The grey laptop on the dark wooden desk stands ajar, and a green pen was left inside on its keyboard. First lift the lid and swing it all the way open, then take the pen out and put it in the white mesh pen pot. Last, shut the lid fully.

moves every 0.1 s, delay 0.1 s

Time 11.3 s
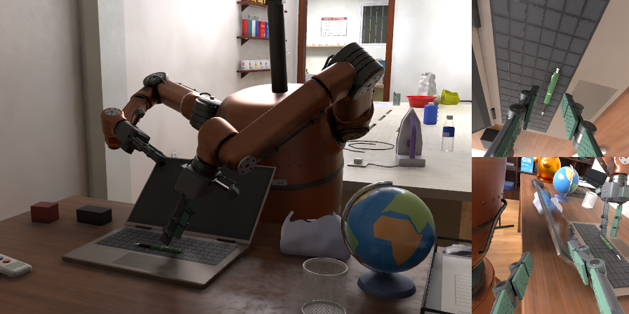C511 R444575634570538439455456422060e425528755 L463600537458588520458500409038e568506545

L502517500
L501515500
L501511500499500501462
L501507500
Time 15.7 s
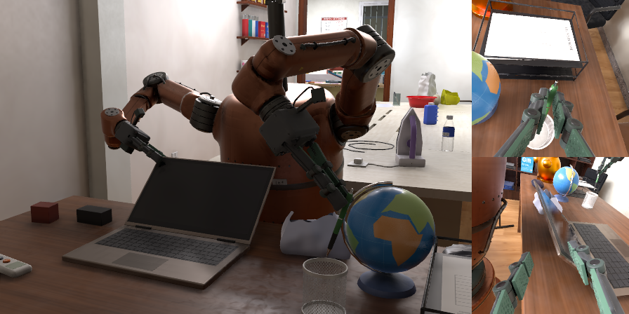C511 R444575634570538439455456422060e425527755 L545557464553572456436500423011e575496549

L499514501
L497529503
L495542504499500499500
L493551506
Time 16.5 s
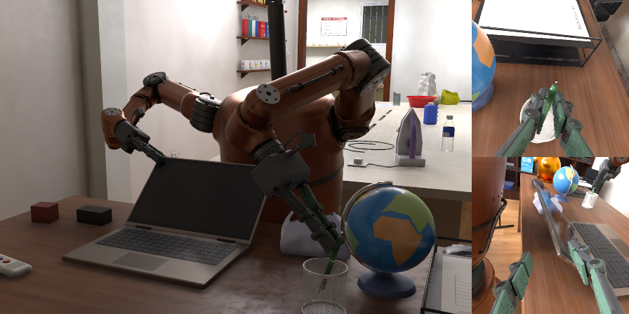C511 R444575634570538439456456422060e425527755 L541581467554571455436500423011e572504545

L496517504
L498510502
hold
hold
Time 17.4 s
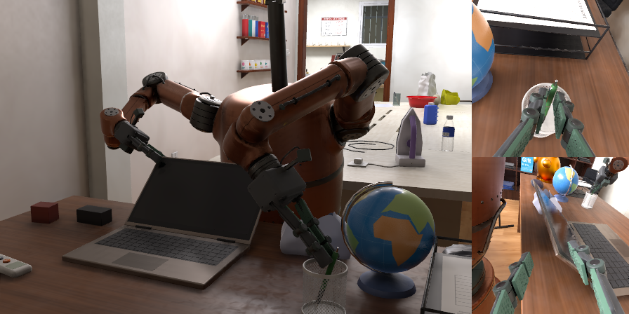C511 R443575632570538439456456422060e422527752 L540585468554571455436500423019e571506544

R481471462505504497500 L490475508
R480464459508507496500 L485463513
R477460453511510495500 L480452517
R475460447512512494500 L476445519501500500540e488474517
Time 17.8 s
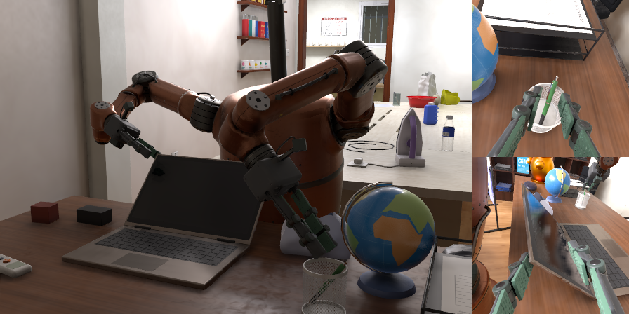C511 R436566620569539439451463421060e412524743 L536577471554571455436500423030e569501547

R472465441512513494500 L474442521
R470471438512513494500 L474441521
R469478435511512495500 L476444520
R469485434511511496500 L478450518
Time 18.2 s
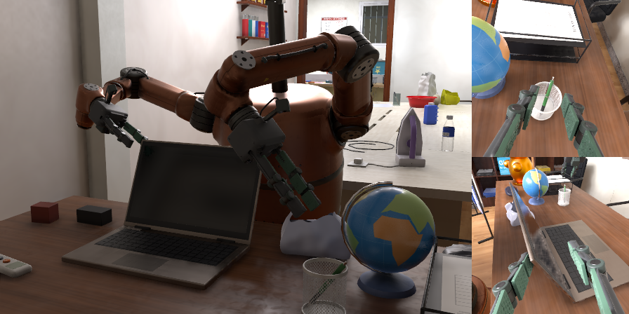C511 R427555602564544437439478423060e401520727 L528558478554572455436500423048e565493553

R469494432510511497500 L483462513
R469503433510511498500 L488474509
R470511434510510499500 L494486505
R471518435509509499500e482501436
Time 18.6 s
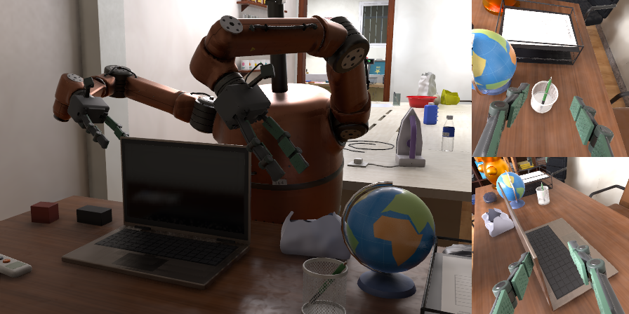C511 R416553580559550436431490429060e391519706 L522545483554572455436500423070e561490556

R472526437509508500500
R473533439509507502500
R475540443509506503500
R477546447508505504500
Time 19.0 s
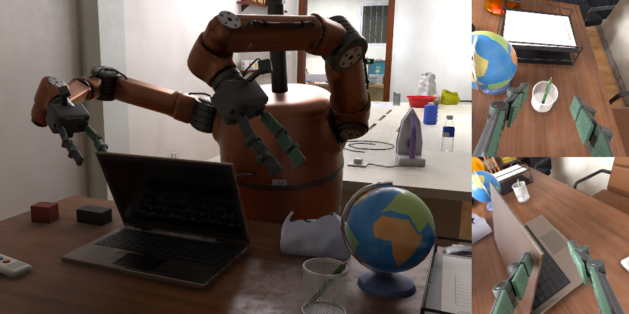C511 R407561559554557438425498434060e387520684 L522545483554571455436500423070e561490556

R479552453507504504500
R482556458507503505500
R485557466507502506500
R489555472506501506500e503515458
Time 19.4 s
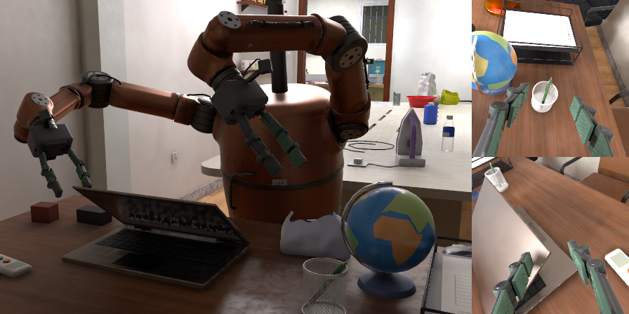C511 R400578543549564441423501436060e386526666 L522545483554571455436500423070e561490556

R492550480505500506500
R495543485504500506500
R497534491503500505500
R498527494502500504500
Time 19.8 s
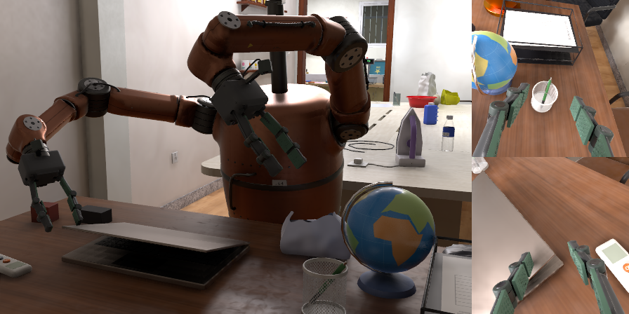C511 R397594537545571446423500436060e387530656 L522545483554571456436501423070e561490556

R499519497
R499512498501500502500
R500507499
R501505500
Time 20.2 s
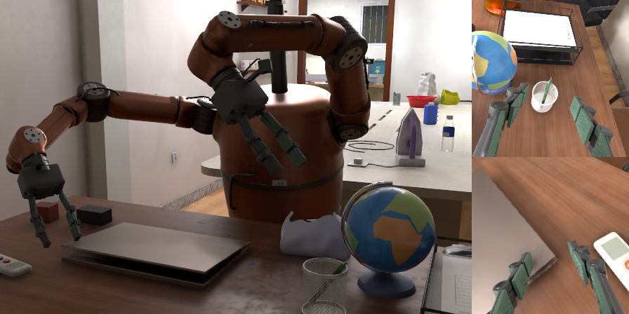C511 R396601535543573447423499436060e387532653 L522545483554571456436501423070e561490556

R501504500500499501500
R501505500
R500504499
R500504500
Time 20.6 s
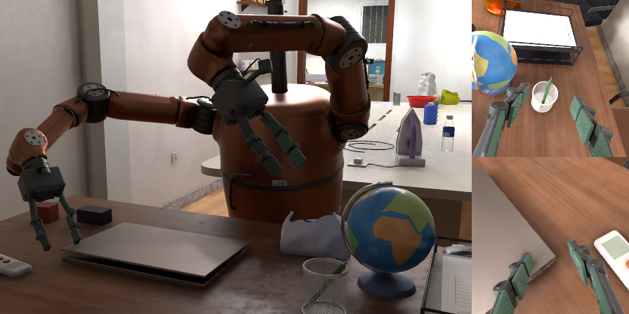C511 R397602535543573448424499435060e387533653 L522545483554571456436501423070e561490556

R500504500501500501500
R500504500
R500504500
R500503500
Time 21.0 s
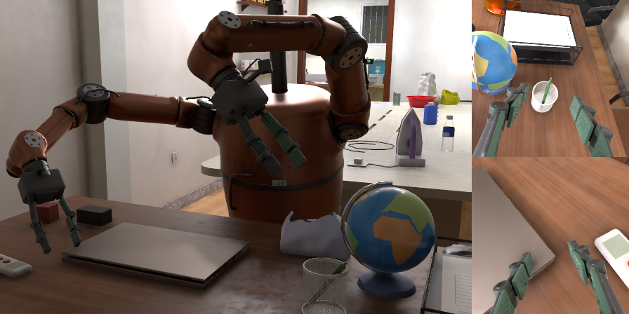C511 R397604535543574448424499435060e388534652 L522545483554571456436501423070e561490556

R500502500
hold
hold
R500496500500500500530
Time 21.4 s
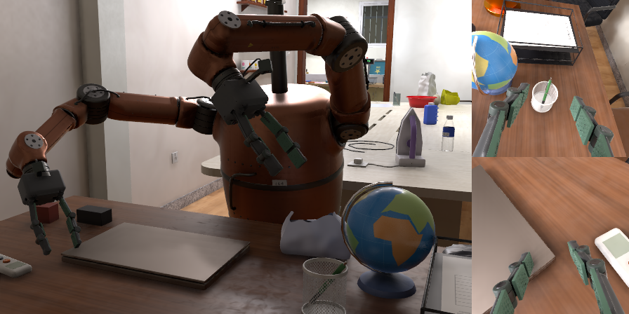C511 R397604535543574448424499435060e388534652 L522545483554571456436500423070e561490556

R499489501
R497475504
R494461507e501480510
R491449512e501473513
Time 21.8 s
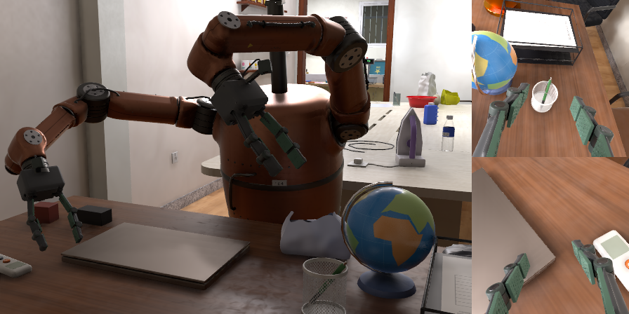C511 R396599536543574448424499435081e388531654 L522545483554571456436501423070e561490556

R488443515
R486445518
R485451518
R488463515
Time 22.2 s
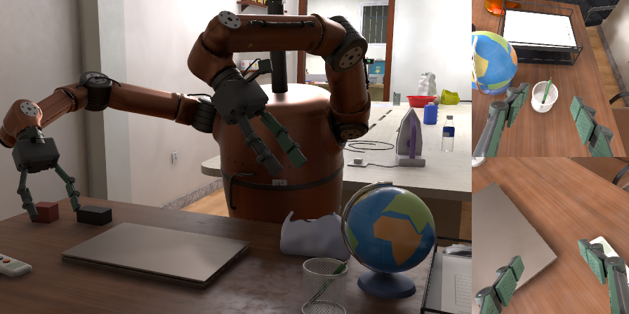C511 R391581541542574448424498435090e388523659 L522545483554571456436501423070e561490556

R492474511
R496487506
hold
hold
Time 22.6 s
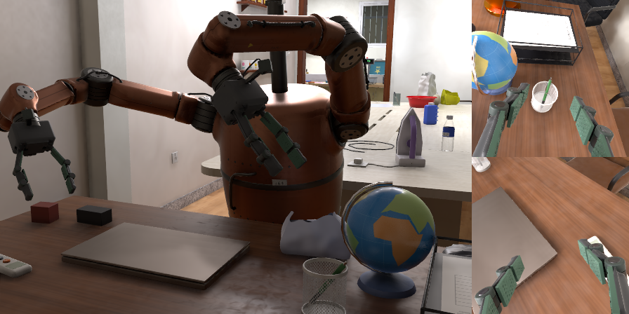C511 R389574544543574448424499435090e388521661 L522545483554571456436501423070e561490556

hold
hold
hold
hold
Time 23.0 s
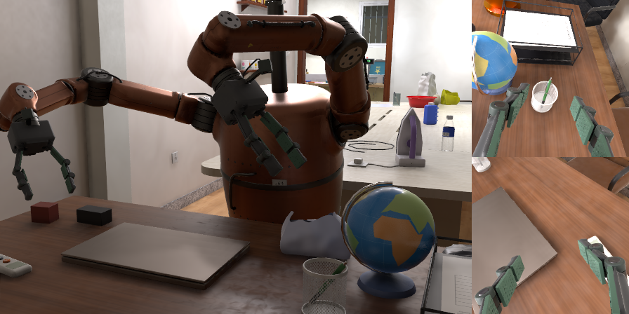C511 R389574544543574448424499435090e388521661 L522545483554571456436501423070e561490556

hold
hold
hold
hold
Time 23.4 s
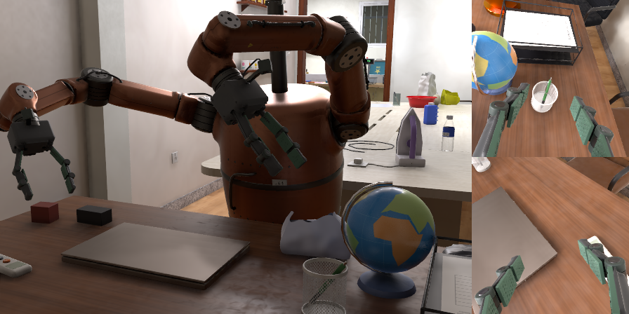C511 R389574544543574448424499435090e388521661 L522545483554571456436501423070e561490556

done
